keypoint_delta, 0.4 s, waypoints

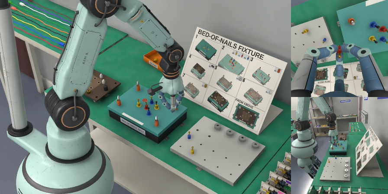R 42 1132 1296, 1 100 -1, -7 1 100, 7, tips 0 -12 145, 10 6 146, -10 6 146. Base. Camera 2081, -3 64 77, 100 5 0

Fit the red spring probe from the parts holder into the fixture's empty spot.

R403507637493500509502499495t500507497i490495495m510495495 B500500500
